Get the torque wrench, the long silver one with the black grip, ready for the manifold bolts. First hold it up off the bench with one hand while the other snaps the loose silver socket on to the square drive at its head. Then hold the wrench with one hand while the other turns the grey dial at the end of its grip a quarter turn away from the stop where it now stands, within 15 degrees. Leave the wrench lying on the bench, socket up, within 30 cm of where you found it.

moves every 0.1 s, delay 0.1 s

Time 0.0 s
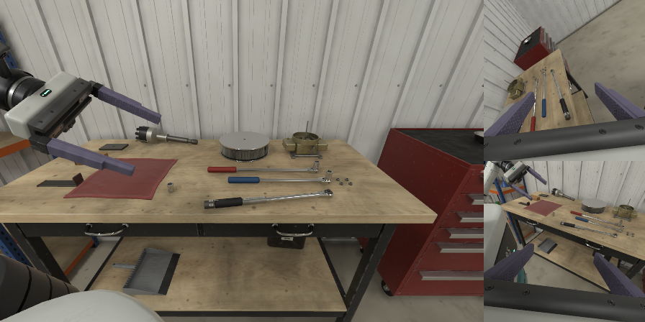C527 R547533250458547577590511543128e616562181 L456535336586549515492541409128e380555276

hold
L500500501
L500501504501499501500
L499502509504498501500
L499503515507497502500
L497505522509495503500e499496497
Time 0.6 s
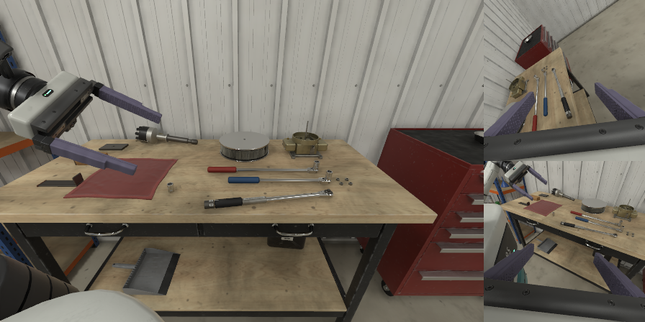C527 R547533250458547577590511543128e616562181 L456536338585550517493543410128e380555276

L496506528511494505500e498494495
L493506533514493507500e499495498
L491505538518492508500e499495497
L487505542521492510500e499494497
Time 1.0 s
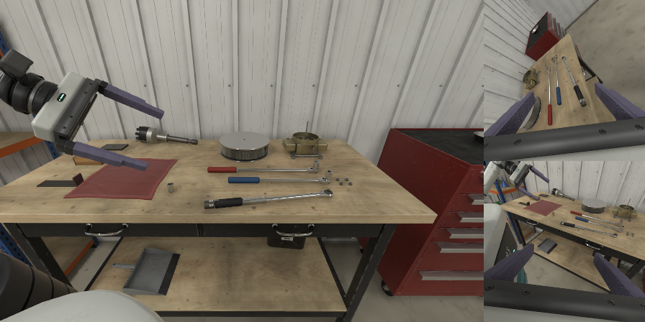C527 R547533250458547577590511543128e616562181 L454538350579551533496557418128e380553275

L483504545523492514500e499494498
L480501547526492517500e499493498
L478498547529493520500e499490496
L476493545531494523500e498489493
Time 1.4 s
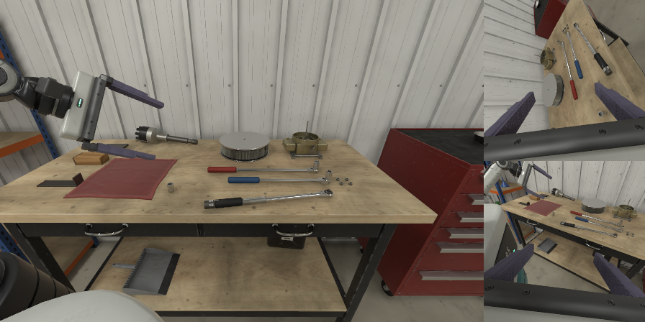C527 R547533250458547577590511543128e616562181 L448540369564550558490581442128e380550274

L475487543533496527500e499489496
L477482539535497532500e499490496
L482476533536499535500e499488495
L489471526537501539500e498487495
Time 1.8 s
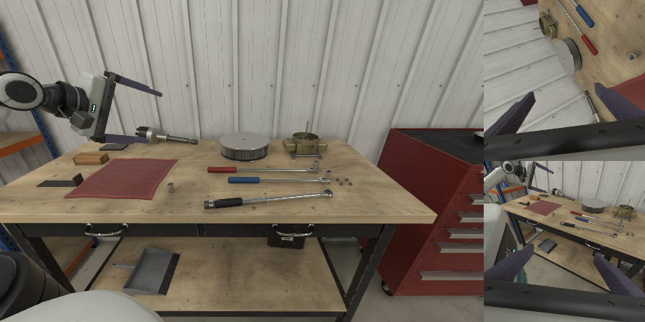C527 R547533250458547577590511543128e616562181 L437535388543536583457589484128e379546272

L497468519538503542500e499487495
L506467511537505544500e500489498
L512468504537506545500e500489497
L515472499536506546500
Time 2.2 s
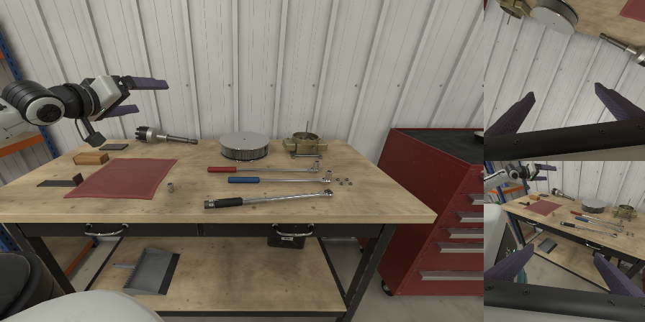C527 R547533250458547577590511543128e616562181 L436522397534508594414543528128e379540271

L514476496535504546500
L510480495535502545500
L508487494534501545500
L507495494532500545500
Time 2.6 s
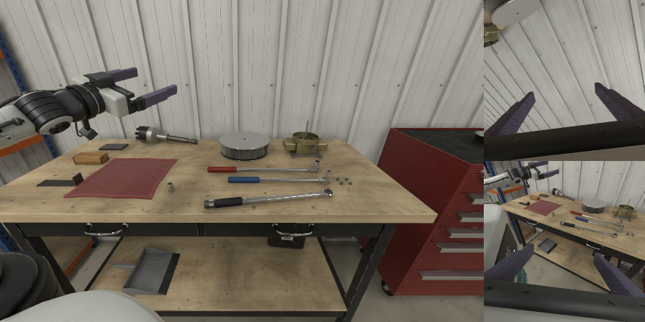C527 R547532250458547577590511543128e616562181 L442511396544484589415461535128e379538271

L509503493530500545500
L510512493528501545500
L510521493527501545500e500505502
L509530494525502544500e500508503
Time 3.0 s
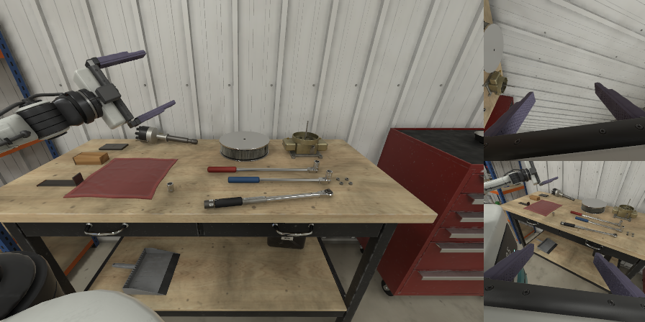C527 R547532250458547577590511543128e616562181 L446512393558480579464407503128e379538271

L508536494523504543500e500504502
L505542495520505543500e500502502
L501546495518505541500e500502501
L496548496516506539500e500502501
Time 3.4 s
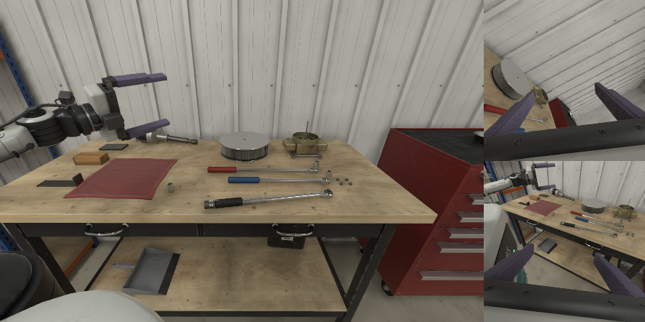C527 R547533250458547577590511543128e616562181 L449527390571496571527409468128e379541271

L492549496514507537500e500502502
L489548496511507534500e500502502
L486546496509507532500e500501502
L483544497507507529500e500501502
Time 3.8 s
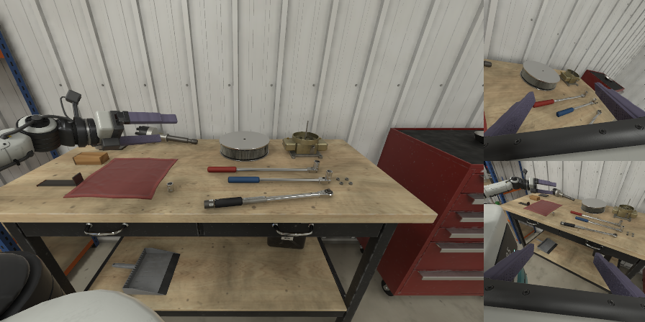C527 R547532250458547577590511543128e616561181 L446548388573521565564445446128e379542271

L482540496506507526500e500500502
Re499500500 L482536496505507524500e500501501
L482531496503506521500e500500500
L484526497502505517500e501500502
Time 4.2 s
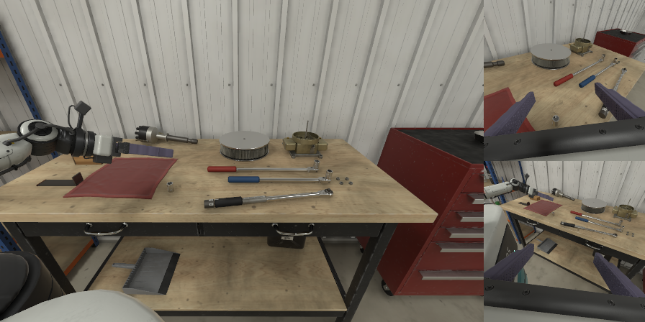C527 R547532250458547577590511543128e616562181 L438566386566543561573480435128e379544272

L486521497501504514500e500500500
L489515497501503510500e500499500
L492511498500502507500e500499500
L496506499500502504500
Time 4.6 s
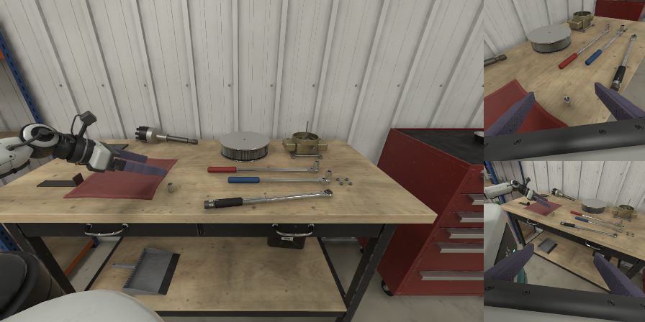C527 R547533250458547577590511543128e616562181 L432575385560555558571498430128e379544272

hold
L500500500
hold
hold
L503505502500499500460
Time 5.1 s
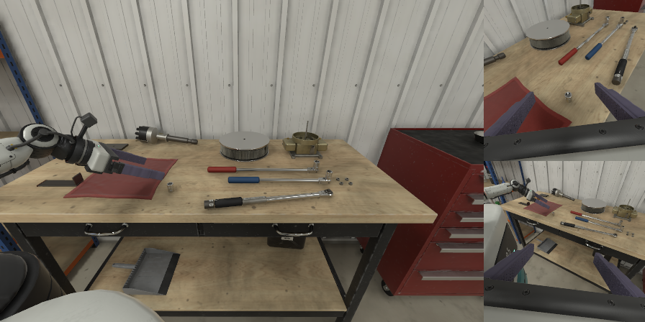C527 R547533250458547577590511543128e616562182 L431577385559557557570500428128e379544272

L506512505500499500460
L510520508500500500460
L513526510
L514528511500500500460
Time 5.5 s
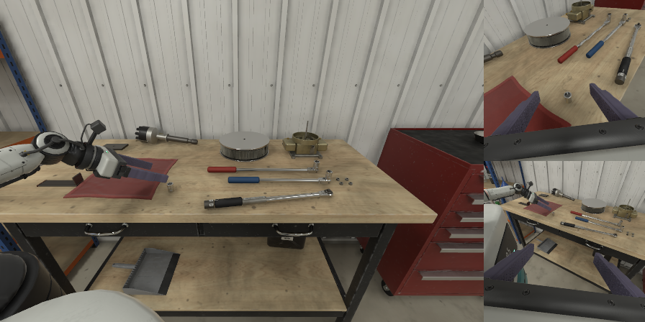C527 R547533250458547577590511543128e616562182 L434583387558557558570500429096e379544274

L513528511499499500460
L512524510500499500460
L510519508500500500473
L506513505
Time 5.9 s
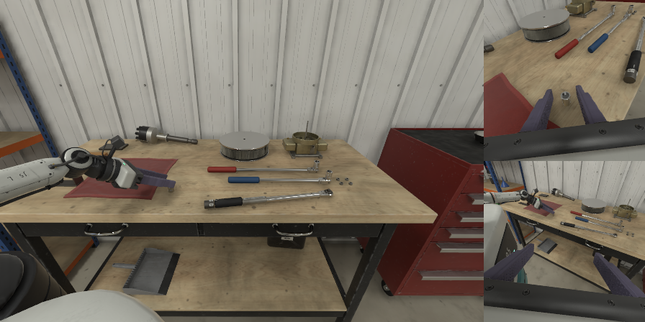C527 R547533250458547577590511543128e616562181 L440595392558557558571500429048e381546280

L503507503
L501502501
hold
hold
hold
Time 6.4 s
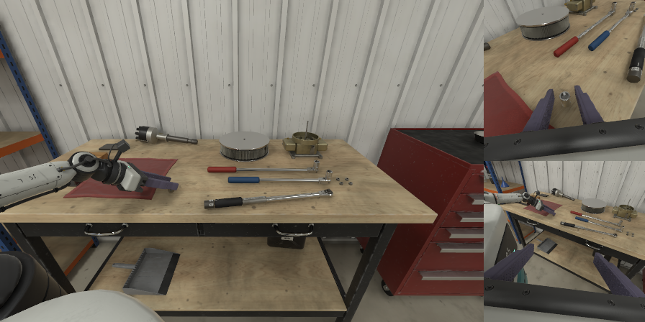C527 R547533250458547577590511543128e616562182 L441597393558557557570500429044e381547283

hold
L500500500500500500460
L500501500500500500460
L500501500500500500460
L500500500500500500460
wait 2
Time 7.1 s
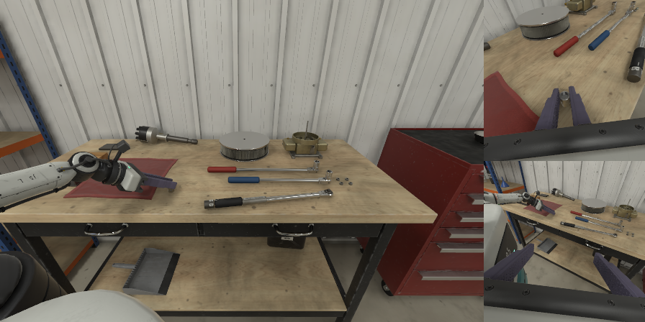C527 R547533250458547577590511543128e616562182 L441597393558557557570500429020e381547283

R500501503500500500460 L500495500
R500503509501500500460 L500488500e499498497
R500506519502501500460 L503478499e499496497
R500508530503501499500 L510469498500501500500e500492501
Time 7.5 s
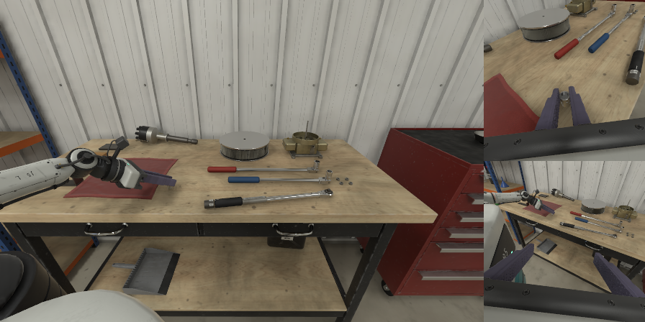C527 R547533253458547578590510543128e615562182 L441594393558558557570500429020e381546283

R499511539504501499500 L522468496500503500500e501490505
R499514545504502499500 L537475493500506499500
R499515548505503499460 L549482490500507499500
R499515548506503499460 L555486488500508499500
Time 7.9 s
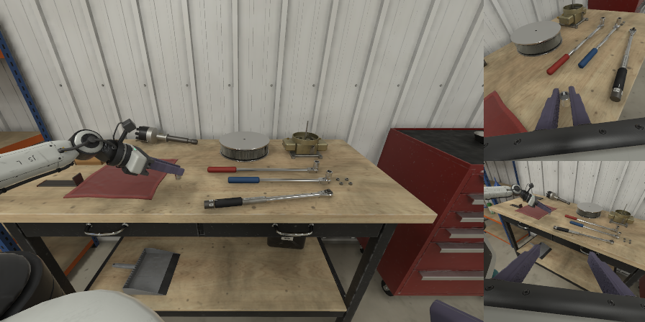C527 R546539270460543581591507541091e613568190 L453582390562557554566499425020e382543284

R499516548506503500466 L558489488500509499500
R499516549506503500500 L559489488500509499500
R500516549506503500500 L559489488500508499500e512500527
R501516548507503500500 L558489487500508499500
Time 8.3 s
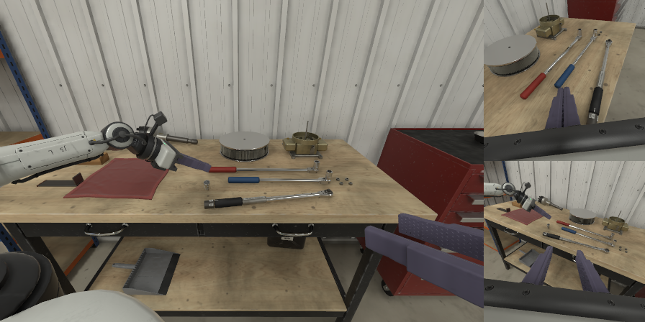C527 R546546291463537585592503538050e607576198 L479577385568557546556499417000e385539294

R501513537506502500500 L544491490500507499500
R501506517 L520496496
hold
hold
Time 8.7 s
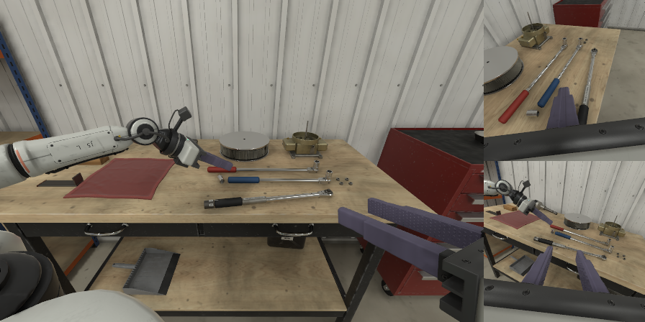C527 R546550304465531588593501537050e602582202 L493574382572557540550498413000e390540303

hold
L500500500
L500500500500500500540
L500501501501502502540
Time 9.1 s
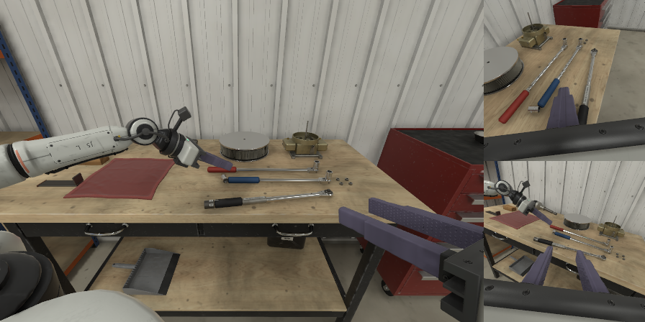C527 R546550303465531588593501536050e602582202 L493574382572556540550498413000e390540303

L500502503502505504540
L500503505503510507540
L500505506505514510538
L500507508506517513500
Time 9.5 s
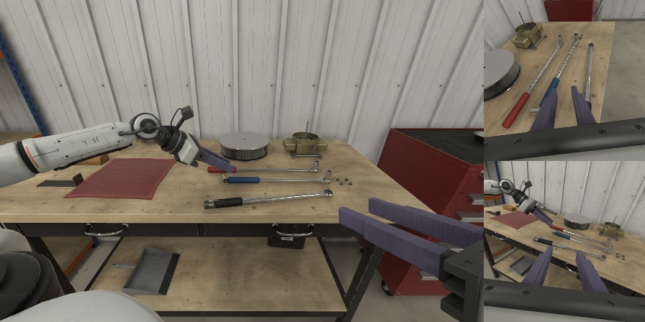C527 R546550303465531588593501536050e602582202 L493575383571561535540505409040e392540306

L500507509507519514500
L499507509507519515500
L498507510507519516500
L498508511507519516500
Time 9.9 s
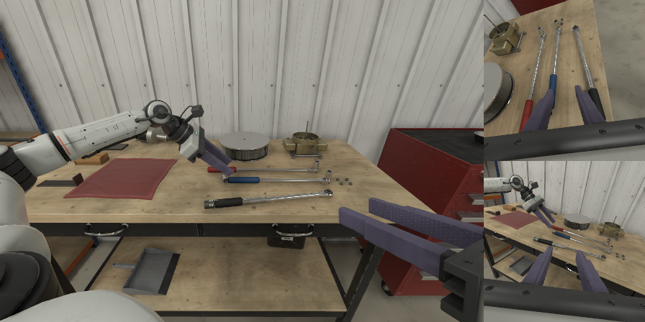C527 R546550303465531588593501536050e602582202 L493578387565573522510520403046e399541315

L498508511507519515500
L497508511507518516500
L496507512508518516500
L496507512507518516500
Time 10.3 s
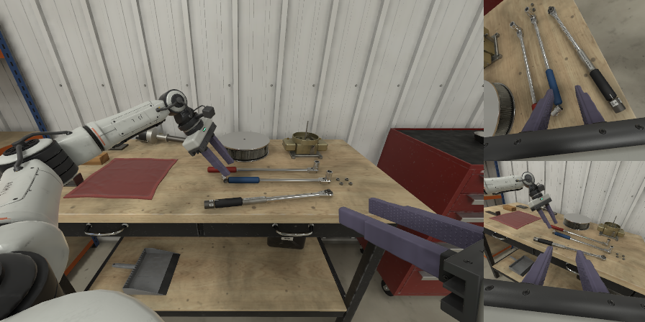C527 R546550303465531588593501536050e602582202 L492581392551585513476529407046e411542325

L495507513507518517500
L495507513507518517500
L495506513507518517500
L495506514506517517500
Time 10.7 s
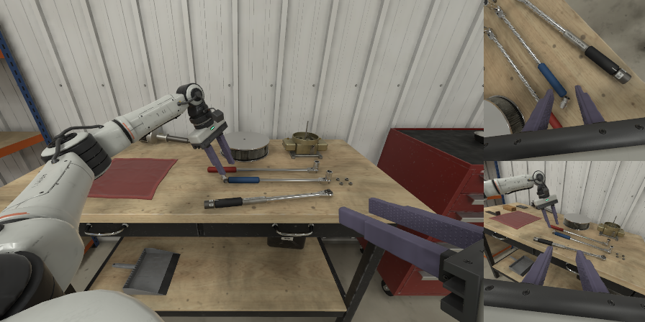C527 R546550303465531588593501536050e602582202 L490584397533594511445528421046e423542332

L495506515506517517500e528492510
L495506515506518517500e526490508
L494505515506518517500e524493506
L494505514505517517500
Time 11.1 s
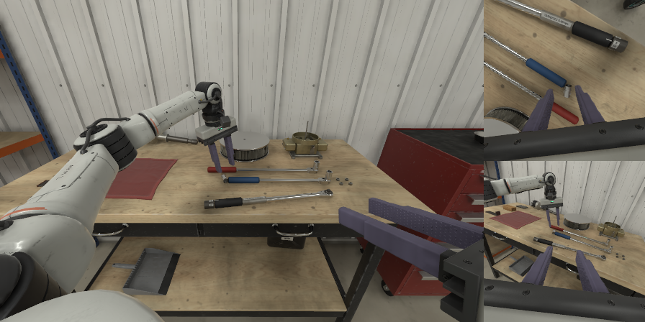C527 R546550303465531588593501536050e602582202 L487587404511599513420517442046e435539336

L495505514504515516500
L496504511504512512500
L497502507503508508500
L498500504502504504500
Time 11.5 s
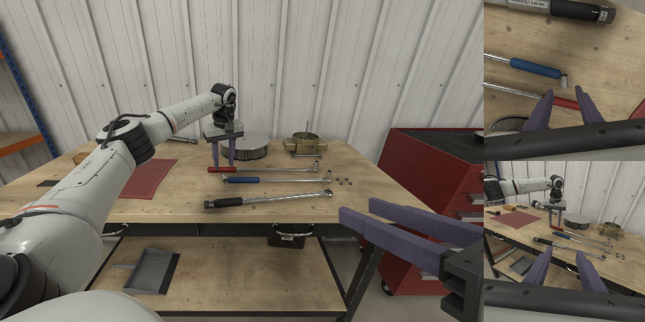C527 R546550303465531588593501536050e602582202 L485589409494598518408502460046e444537338

hold
L500500500500500500500
hold
L501501500500500500492
L500505501
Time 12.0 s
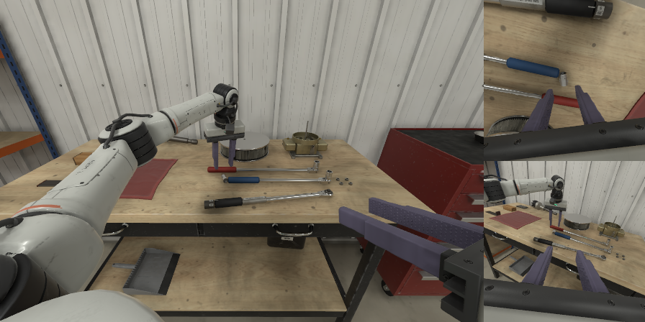C527 R546550303465531588593501536050e602582202 L485589410492598519407500462046e445537338

L499511502500501500500
L498519503
L498526504500502500500
L498525504
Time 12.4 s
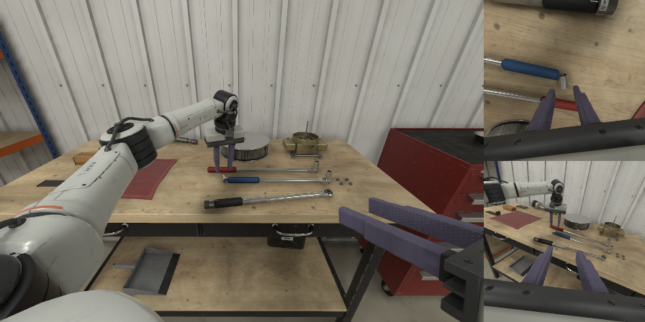C527 R546550303465531588593501536050e602582202 L485595411492598519407500464038e445539338

L498520503500501499500
L499513502
L499507501
L500503500
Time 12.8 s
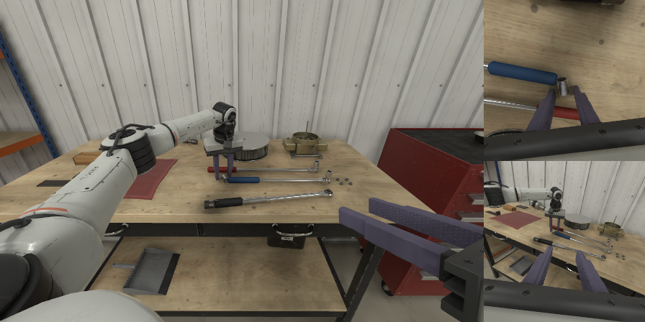C527 R546550303465531588593501536050e602582202 L484602412493598519406500465038e444542338

L500501500
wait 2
L500500500500500501462
hold
L500500500500500500500
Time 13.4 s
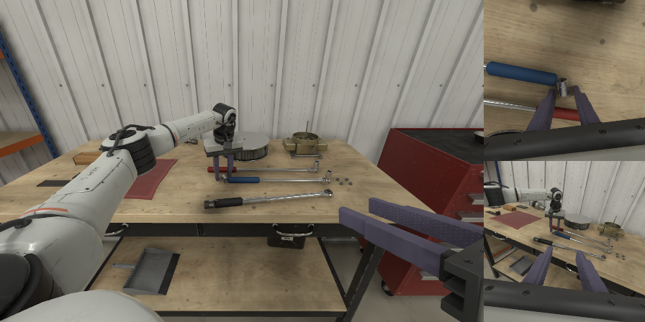C527 R546550303465531588593501536050e602582202 L484603412493598519406500465038e445542338

hold
hold
hold
L500499500
R500500501 L500494500
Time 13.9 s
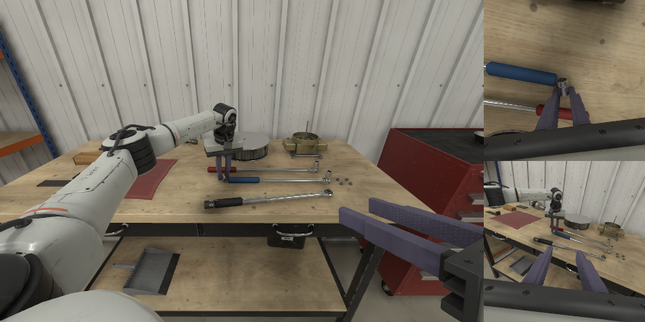C527 R546550303465531588593501536050e602582202 L484603412493598519406500465020e445542338

R500501503499500500500 L501487500
R501502505499501500500 L502478498499500499500
R501502507498502500500 L504471496499499498500
R501503510498502500500 L512474490496495494500
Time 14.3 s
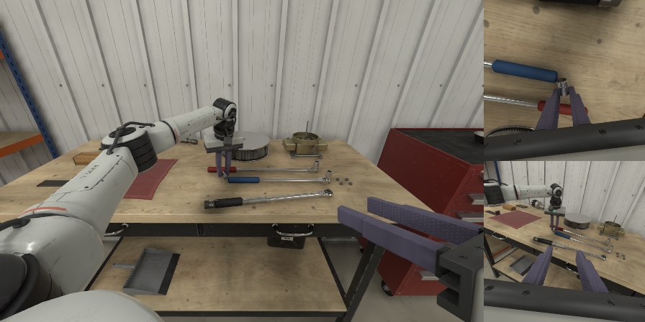C527 R546550305466532588593501536050e602582203 L484598412493598519406500465020e445540338

R502504513497503500500 L520483482493492490500
R503505515496503500500 L526492476490489486500
R502504517496503500500 L531497472489487484500
R503505519496504500500 L533499471488487483500
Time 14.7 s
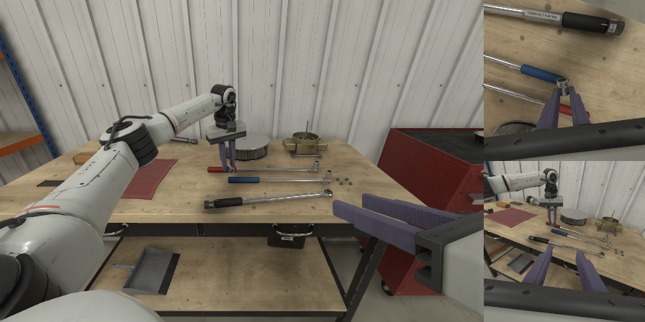C527 R547552310469536588595503532050e601580208 L492590405505599510411509454020e445538338

R504506521496505500500 L534499471488487482500
R504506521496505500500 L534497471488486482500
R503506521496505501500 L534496471488486482500
R503506522496505501500 L534495472488486482500
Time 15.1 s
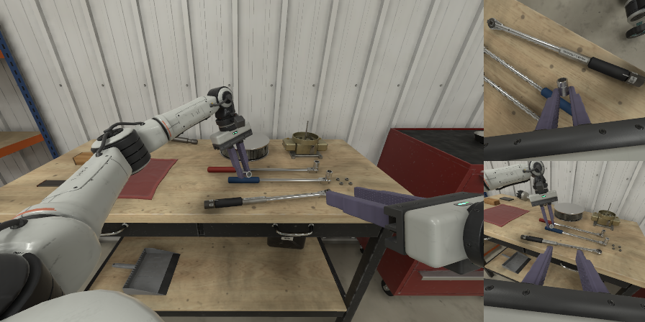C527 R549554319474542587596505526050e598577215 L507589392530595496427521435020e440542337

R503506522496504501500 L534494472488486482500
R503506522497505501500 L534493473488487482500
R504506521497505502500 L533492473488487482500
R503505521498505502500 L533491474488486482500
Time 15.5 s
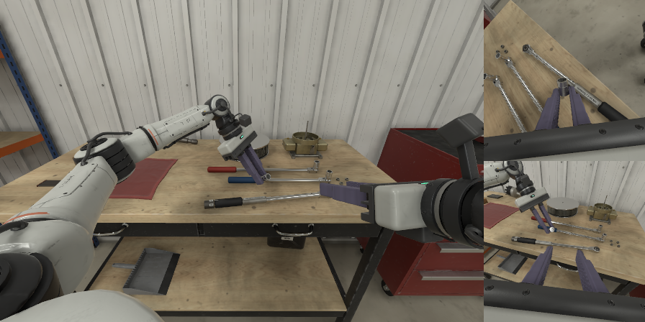C527 R550557329480546586598508519050e595574222 L521586380555583490448524418020e432546335

R503505521498504502500 L533490474488486482500
R503505520498504502500 L533489475488486482500
R503504519498504502500 L532489476489486482500
R502504517498504502500 L531488476489486482500e484499492
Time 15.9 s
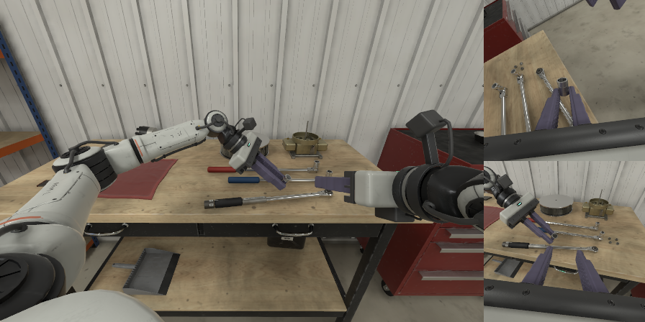C527 R552559338484549586599512512050e591572227 L536582368577563490473518405020e423549332

R502504514499503501500 L530487476489486482500
R501503511499503501500 L525489480491488485500
R502502509 L519492486493491489500
R501501507500501501500 L511495492496495493500
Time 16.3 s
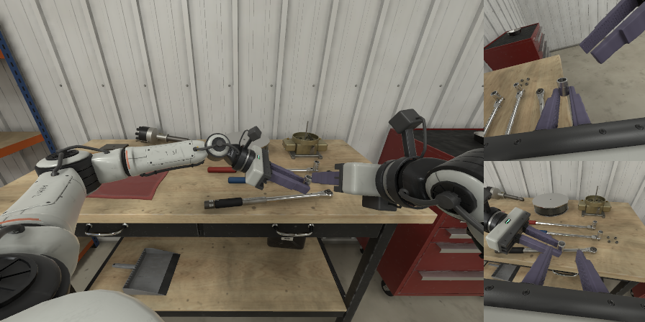C527 R552561344487551585599514507050e588570231 L548577358591542500497506400020e418549329

R501501504500501501500 L505498496
R500501502 L502499499500500499500
R500500501
L500500500
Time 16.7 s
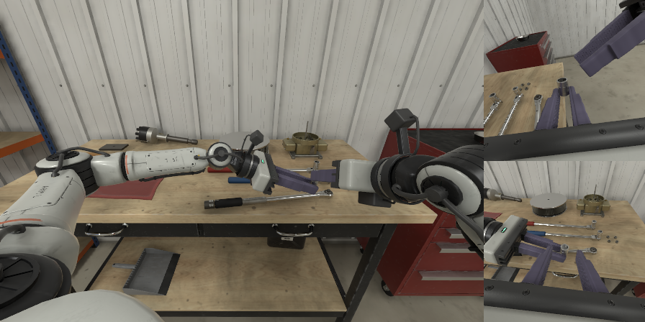C527 R553562346487551585599516505050e587569232 L552576356593536502502503400020e418550329

hold
R500500500500500500490
R500502504
R499504508
R498508515
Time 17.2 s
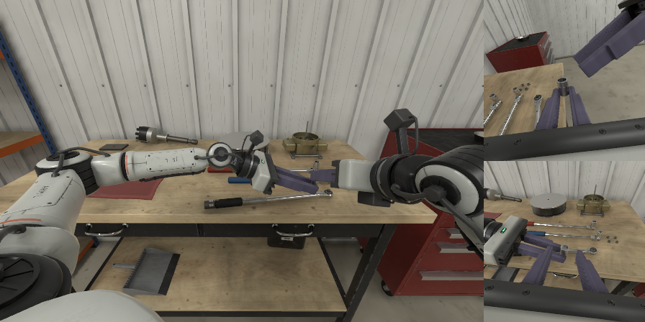C527 R553562347487551585599516505046e586569233 L552576356593535502501503400020e418550329

R498511520
R498511520
R498510517
R499508512
